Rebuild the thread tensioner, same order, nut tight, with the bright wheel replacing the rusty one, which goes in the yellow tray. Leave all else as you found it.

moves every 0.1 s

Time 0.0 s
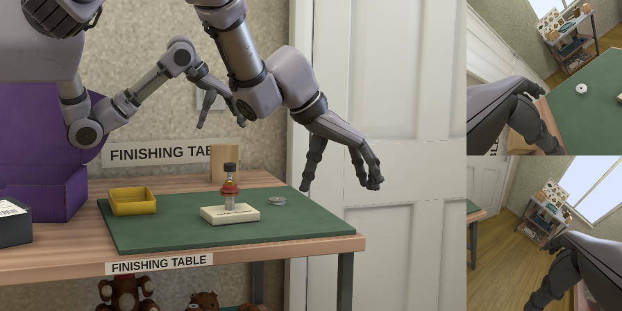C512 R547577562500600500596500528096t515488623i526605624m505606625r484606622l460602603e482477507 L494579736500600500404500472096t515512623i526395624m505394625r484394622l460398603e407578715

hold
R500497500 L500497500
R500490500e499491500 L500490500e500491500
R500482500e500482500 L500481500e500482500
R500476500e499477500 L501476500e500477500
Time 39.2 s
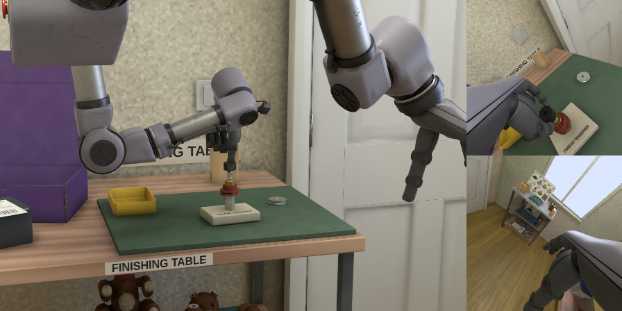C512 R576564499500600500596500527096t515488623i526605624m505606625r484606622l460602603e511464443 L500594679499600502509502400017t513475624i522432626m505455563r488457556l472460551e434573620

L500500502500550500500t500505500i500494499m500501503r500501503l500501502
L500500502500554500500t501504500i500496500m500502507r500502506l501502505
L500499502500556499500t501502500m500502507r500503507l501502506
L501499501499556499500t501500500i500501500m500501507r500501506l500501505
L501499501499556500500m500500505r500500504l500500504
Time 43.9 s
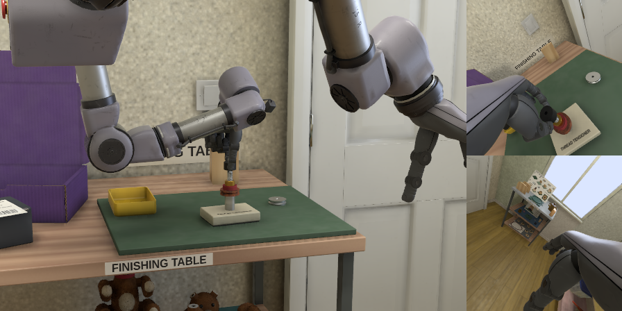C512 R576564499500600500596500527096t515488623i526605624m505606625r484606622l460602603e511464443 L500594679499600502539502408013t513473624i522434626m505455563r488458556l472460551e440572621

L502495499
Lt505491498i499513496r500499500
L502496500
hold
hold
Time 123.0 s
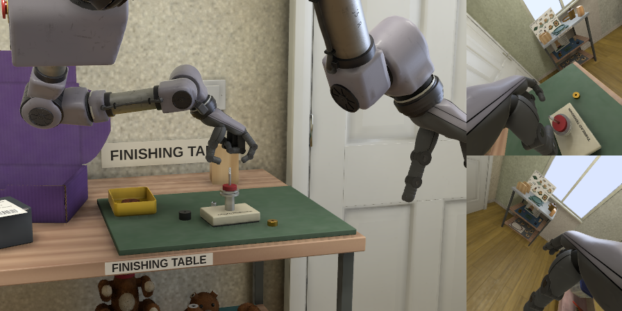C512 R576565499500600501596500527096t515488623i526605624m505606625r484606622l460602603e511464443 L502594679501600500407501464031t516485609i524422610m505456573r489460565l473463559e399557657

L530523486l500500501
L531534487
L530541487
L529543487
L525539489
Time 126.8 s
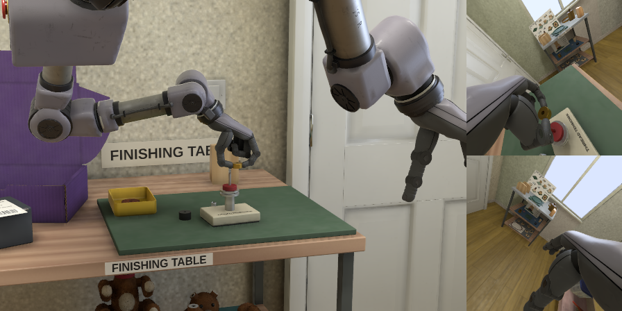C512 R576564499500600500596500527096t515488623i526605624m505606625r484606622l460602603e511464443 L504595678502600501407502464010t515473609i522440610m505456566r488459558l473462553e403562651

L483495507
L492500503m500499499r500499499l500499499
hold
hold
L500500500
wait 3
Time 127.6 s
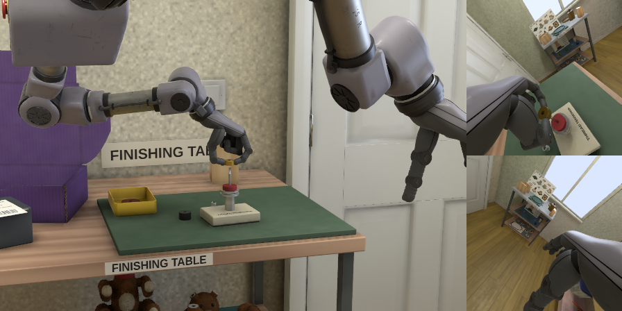C512 R576564499500600500596500527096t515488623i526605624m505606625r484606622l460602603e511464443 L501595679502600500407502464010t515473609i522440610m505455564r488458557l472461552e396555659

L501502501
L501504501500500501500
L501504501
L501503500
L501503500
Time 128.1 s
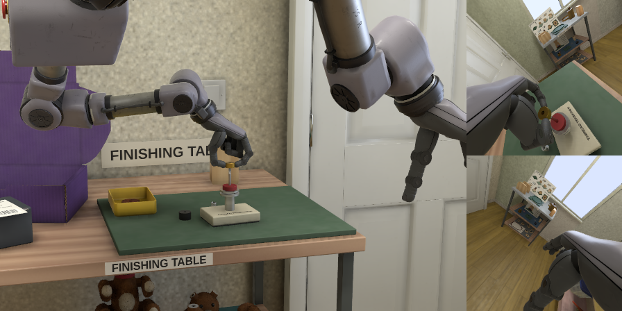C512 R576564499500600500596500527096t515488623i526605624m505606625r484606622l460602603e511464443 L501597679501600500407501464010t515473609i522440610m505455564r488458557l472461552e397556657

L500503500
L500503501
L500504501t502496498i500506498
L500504500
L500503500
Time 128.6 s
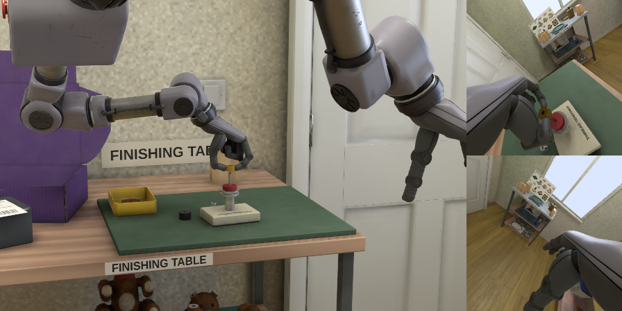C512 R576564499500600500596500527096t515488623i526605624m505606625r484606622l460602603e511464443 L501599680501600500407501464010t516473608i522440611m505455564r488458557l472461552e397557656

hold
hold
hold
L500500500
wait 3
L500502500
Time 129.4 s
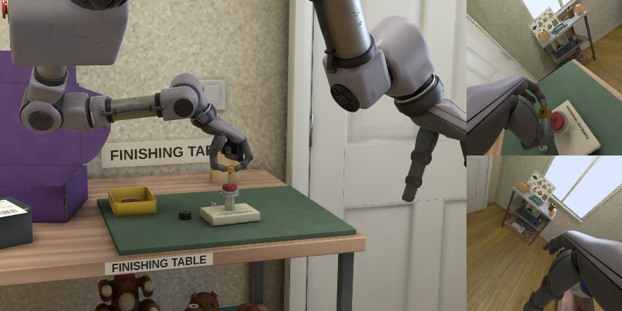C512 R576564499500600500596500527096t515488623i526605624m505606625r484606622l460602603e511464443 L501599680501600500407501464010t516473608i522440611m505455564r488458557l472461552e397557655

L500505500
L500506500
L500507500
L500508500
L500509500
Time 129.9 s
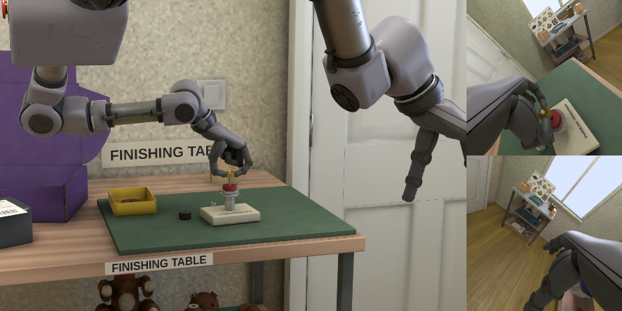C512 R576564499500600500596500527096t515488623i526605624m505606625r484606622l460602603e511464443 L501603679501600500407501464010t516473608i522440611m505455564r488458557l472461552e398559653

L500510500
L500510500
L500509500
L500507500
L500505500
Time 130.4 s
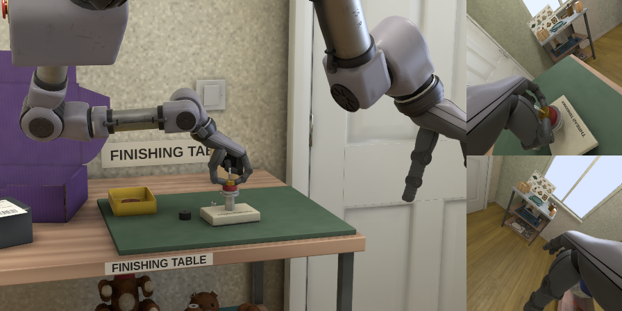C512 R576564499500600500596500527096t515488623i526605624m505606625r484606622l460602603e511464443 L501607680501600500407501464010t516473608i522440611m505455564r488458557l472461552e399561650

hold
hold
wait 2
L499500500500499500500t500498500i500503499
Lt500500501i500501500
L500501500500499500500t500501500i500499500
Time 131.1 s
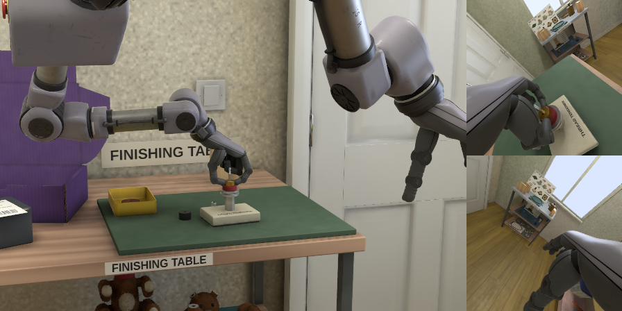C512 R576564499500600500596500527096t515488623i526605624m505606625r484606622l460602603e511464443 L501607680502600501407502463011t516473609i522440611m505455564r488458557l472461552e398561649

L500500500500499500500
L500494500t500501499i500499499
L500486500t500502500i500499500
L500477501t500505500i500495500
L500472501500501500500t500508500i501489499m500501505r500501504l500501503
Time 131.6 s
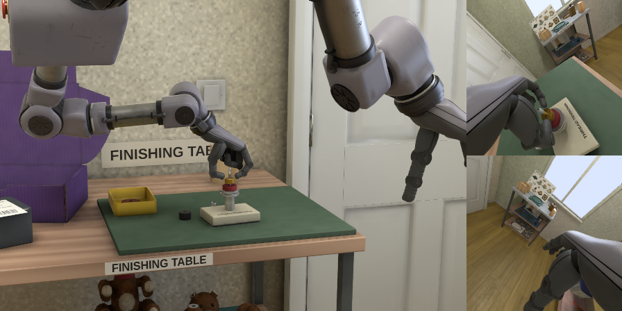C512 R576564499500600500596500527096t515488623i526605624m505606625r484606622l460602603e511464443 L501602680502600501407502462015t516476609i522437611m505455564r488458557l472461552e398559653

L498474503t500505500i501491499m500501507r500501505l500501505
L496482507500501500500t500501500m500501507r500501506l500501505
L492505515t500498500i500499500m500500505r500501505l500501504
L489527522t500498500
L486540526t500498500m500500502r500500502l500500502
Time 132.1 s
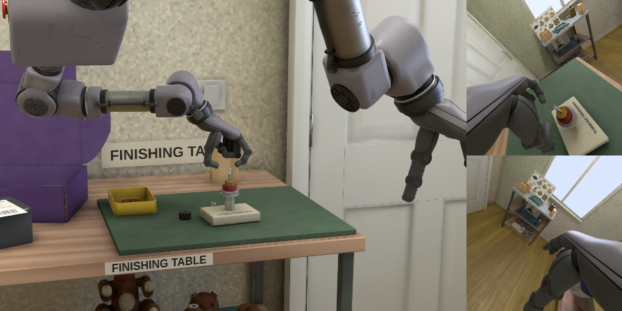C512 R576564499500600500596500527096t515488623i526605624m505606625r484606622l460602603e511464443 L498600686501600501407502464023t516480609i523428610m505456573r489460565l473463559e393550664

L485542527
L486540526
L488534522
L491525517
L495516510
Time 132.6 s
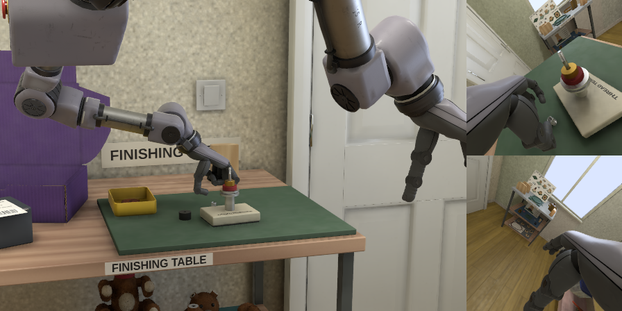C512 R576564499500600500596500527096t515488623i526605624m505606625r484606622l460602603e511464443 L491619698502600500407502464021t516479609i523428610m505457574r489460566l473462560e393550663

L498508505
hold
hold
hold
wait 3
L500505499t500497500i500504500
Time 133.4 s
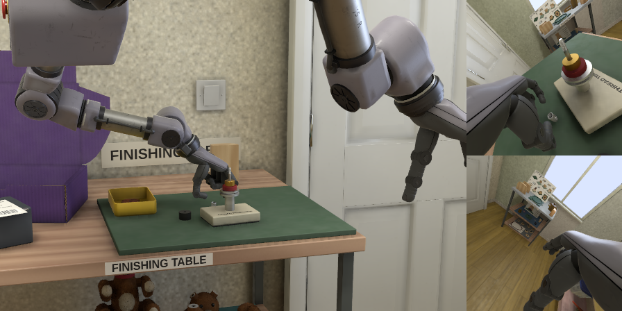C512 R576564499500600500596500527096t515488623i526605624m505606625r484606622l460602603e511464443 L490621699502600501407502464021t516479609i523428610m505457574r489460566l473462560e394551662

L500509498t500496500i500505500
L500513498500501500500i500505500
L500514500t500497500i500505500
L500512500i500505500
L500508500i500505500
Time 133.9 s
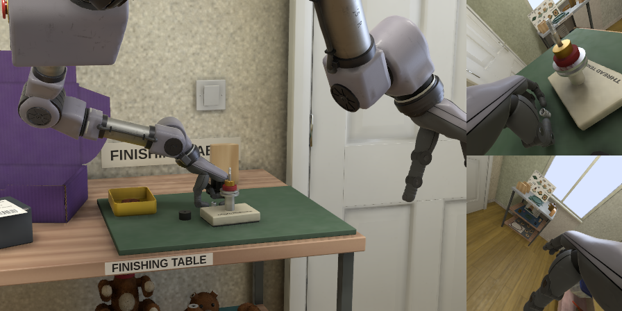C512 R576564499500600500596500527096t515488623i526605624m505606625r484606622l460602603e511464443 L490627699502600501406502465013t516474609i522436610m505457574r489460566l473462560e396555658

L500504500t499498500i499505500
Lt499497500i499505500
Lt500496500i500505500
Lt500496500i499505500
Lt500496500i499505500
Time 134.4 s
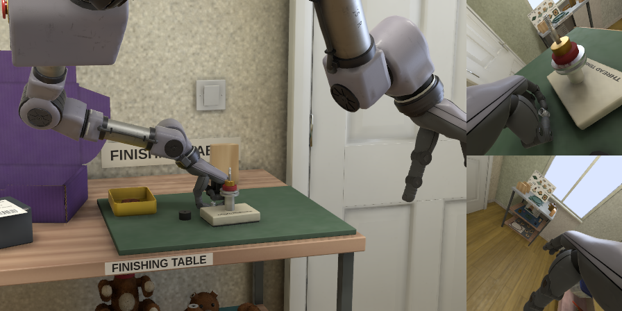C512 R576564499500600500596500527096t515488623i526605624m505606625r484606622l460602603e511464443 L490628699502600501407502465004t515470609i522444610m505457574r489460566l473462560e396556658

Lt500496500i499505500
Lt501499499i500502499
L499499500t501496498i500503497m500500497r500500497l500500497
L500494499t501496497
L501486498500499500500t501494498i500505498m500500497r500500497
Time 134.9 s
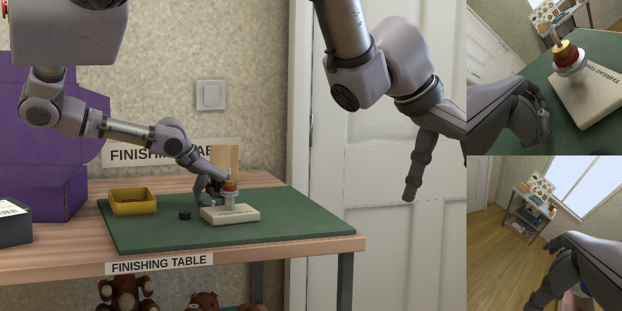C512 R576564499500600500596500527096t515488623i526605624m505606625r484606622l460602603e511464443 L491626698502600501407502464002t515468608i522445609m505457571r489460563l473462557e396555658

L503478494500495500500m500500497r500500497l500500498
L505471489500490500500m500500497l500500498
L509463483500486500500i500505497m500500497r500500497l500500498
L511457478500483501500
L512453475500481500500m500500497r500499498l500499498
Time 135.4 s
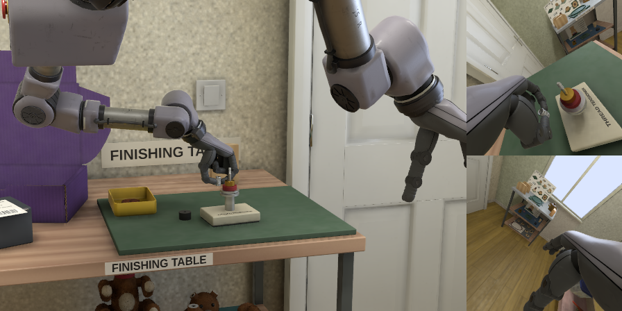C512 R576564499500600500596500527096t515488623i526605624m505606625r484606622l460602603e511464443 L494607690501600501417502444002t515468608i522446610m505456568r489460559l473462555e393554657

L512455476500481500500
L511467478500483500500
L511478480500485501500m500499498r500499499l500499499
L508490484499489501500
L506497490500493501500
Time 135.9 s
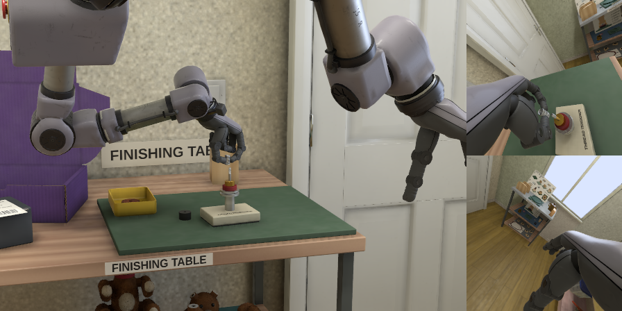C512 R576564499500600500596500527096t515488623i526605624m505606625r484606622l460602603e511464443 L499594680501600501435502424002t515468608i522446610m505456564r488458558l472461553e406567641

L503500495500496500500
hold
hold
hold
hold
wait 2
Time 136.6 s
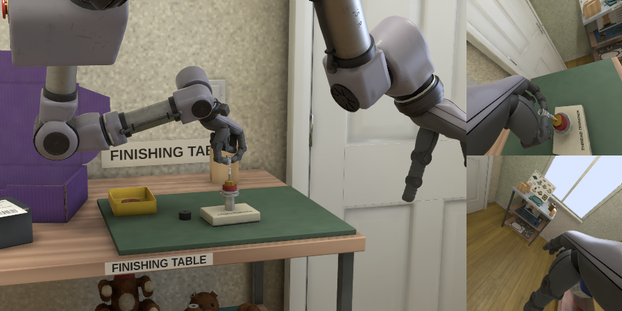C512 R576564499500600500596500527096t515488623i526605624m505606625r484606622l460602603e511464443 L500594679501600501437502422002t515468608i522446610m505455564r488458558l472460552e408569637

L501502501
L502504502
L502506502
L501506500
L500505500
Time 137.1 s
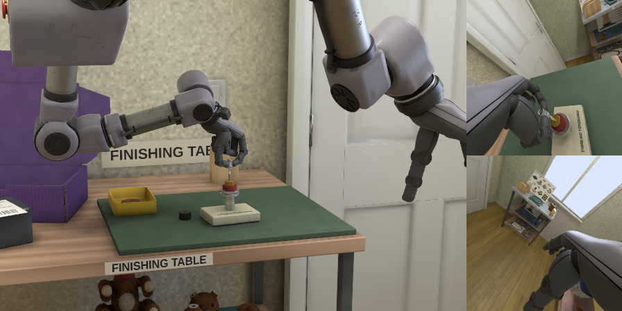C512 R576564499500600500596500527096t515488623i526605624m505606625r484606622l460602603e511464443 L500597680501600501437502422002t515468608i522446610m505455564r488458558l472460552e409569636

L500505500
hold
hold
hold
hold
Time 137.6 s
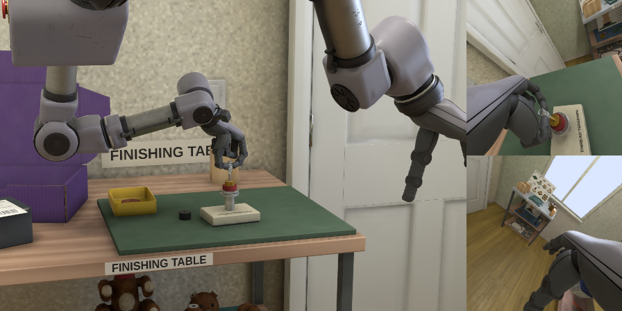C512 R576564499500600500596500527096t515488623i526605624m505606625r484606622l460602603e511464443 L501598680501600501437502422002t515468608i522446610m505455564r488458558l472460552e409569636

hold
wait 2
L500504500
L500508500
L499511500
L499511500
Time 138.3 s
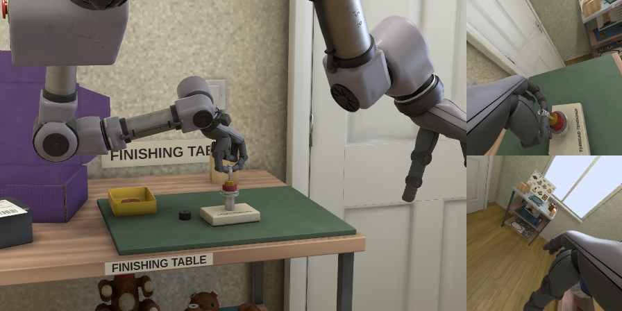C512 R576564499500600500596500527096t515488623i526605624m505606625r484606622l460602603e511464443 L500600680501600501437502422002t515468608i521446610m505455564r488458558l472460552e408569635

L500510500
L500508500t501497499m500500501
Li500504498m500500502r500500501l500500501
Lm500501503r500501502
Ll500501502
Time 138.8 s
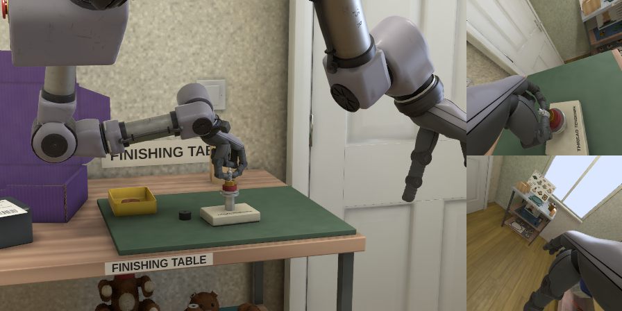C512 R576564499500600500596500527096t515488623i526605624m505606625r484606622l460602603e511464443 L500604680501600501437502422002t515469609i521446610m505456566r488459559l472461553e408569634

hold
hold
Lt501497500i500502501m500500501r500500501
Lt501503506i501491510m500500502
Lt499519515i502471517m500500504r500500502l500500501
Lt498533515i504456513m500500505r500501504l500501503
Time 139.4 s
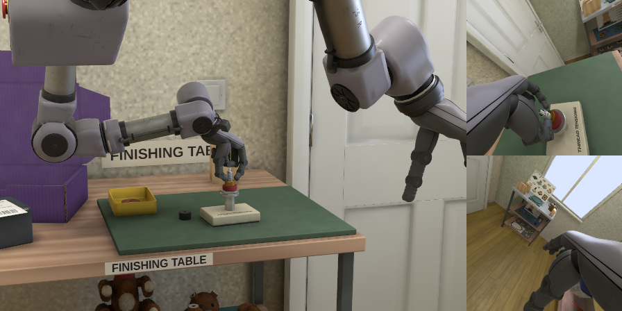C512 R576564499500600500596500527096t515488623i526605624m505606625r484606622l460602603e511464443 L501602680502600502437502422019t515476619i523427625m505457570r489459561l473461555e408569634

Lt499538509i504460505m500500505r500501505l500501504
Lt501526501l500501504
Lt502512498i501492498r500500502
Lt501505499
Lt500503499
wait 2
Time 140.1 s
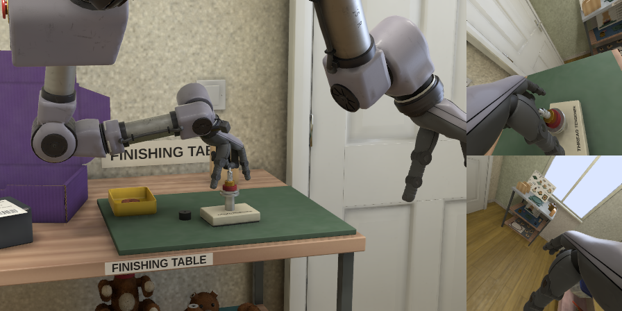C512 R576564499500600500596500527096t515488623i526605624m505606625r484606622l460602603e511464443 L500604680501600501437502422070t515512623i526397625m505457574r489460566l473463560e408569634

L500492500t500496501i500504500
L500484500t500492501i499507500
L500475500t500490501i499509500
L499473500500499500500t500489500i499508499
L492484501500495501500t500490500i499507499
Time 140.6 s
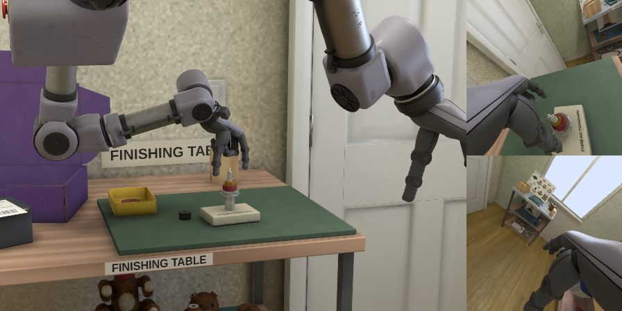C512 R576564499500600500596500527096t515488623i526605624m505606625r484606622l460602603e511464443 L500595680501600501437502422054t515501624i525407626m505457574r489460566l473463560e408569637

L484499501500491501500t500489500i499509500
L474518500500486500500t500494500i500505500
L468531500500483500500t500494500i500506500
L465536500501481500500t500496500i500505500
L465537501501481500500t500501500i500501500
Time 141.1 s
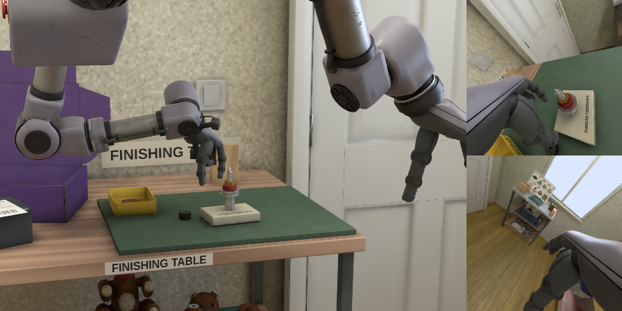C512 R576564499500600500596500527096t515488623i526605624m505606625r484606622l460602603e511464443 L488602680500600502456502410039t515490624i524416626m505457574r489460566l473463560e399567631

L467534501500482500500t500496500i500504500m500500499r500500499l500500499
L470530501500484500500t500501500i500502500m500500501r500500501l500499500
L478523501501488500500t500501500i500501500l500499500
L486515500501492500500t500497500i500505500m500500499r500500499
L494507500t500499500i500499500m500500499r500500499l500501500
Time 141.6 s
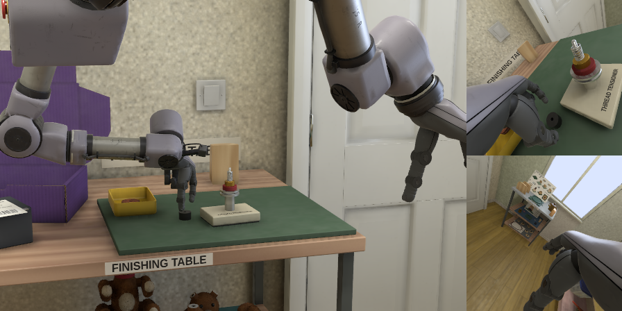C512 R576564499500600500596500527096t515488623i526605624m505606625r484606622l460602603e511464443 L473618681500600503484503401036t515489624i523421626m505457574r489460566l473462559e392565626

Li500501500
Lt499500500i500498500m500500501r500500501
Li500499500
Lt500499500
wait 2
L500504500t500497500i500504500
L500508500t500495500i499505500
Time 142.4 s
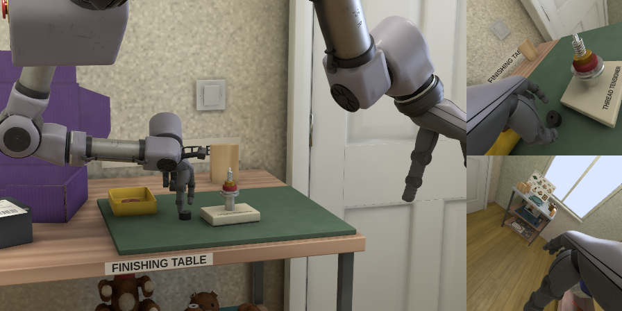C512 R576564499500600500596500527096t515488623i526605624m505606625r484606622l460602603e511464443 L473619681500600503484503401032t515486624i523422626m505457574r489460566l473463559e392565626

L500511500499500500500
L500512500t500496500i499505500
L500510500t500496500i499505500
L500507499t500496500i500505500
L500503500t500496500i500505500
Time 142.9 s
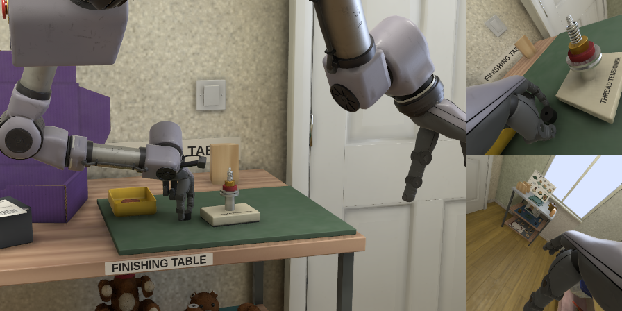C512 R576564499500600500596500527096t515488623i526605624m505606625r484606622l460602603e511464443 L473624680500600502484502401022t515480624i523429626m505457574r489460566l473463559e393566625

Lt500496500i500505500
Lt500496500i500505500
Lt500495500i500505500
Lt500495500i500505500
L500499500t500498499i500503499
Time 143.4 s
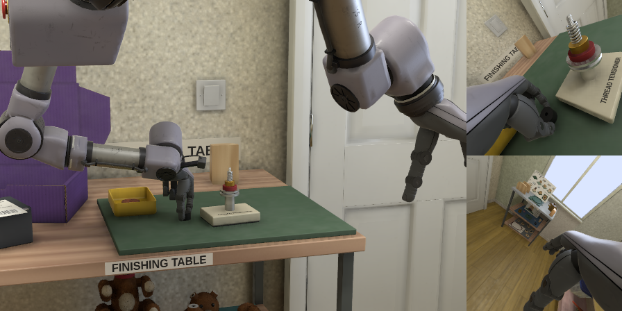C512 R576564499500600500596500527096t515488623i526605624m505606625r484606622l460602603e511464443 L473624681500600502484502401015t515476625i522435626m505457574r489460566l473463559e393566625

L500494500t501493498i499508497m500500498r500500498l500499499
L502487500500499500500t502487497i499513496m500500497r500500497l500500497
L507480500500496500500t502485497i499513496m500500497
L513475499500492500500i499513496m500500497r500500497l500500498
L520469498500487500500i499514495m500500497r500500497l500500498
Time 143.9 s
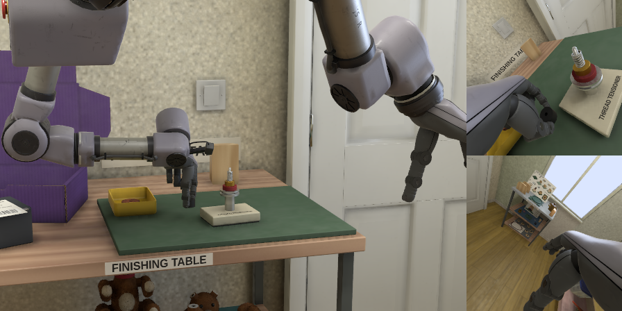C512 R576564499500600500596500527096t515488623i526605624m505606625r484606622l460602603e511464443 L476615680500600502493502400013t514474624i522436625m505456570r489460562l473463556e396567625

L525464498500484500500m500500497l500500498
L527461498500483501500t503486496m500500497r500500497l500500498
L528460498500482501500
L530462497500482500500m500500497r500499497l500499498
L530468498500482500500
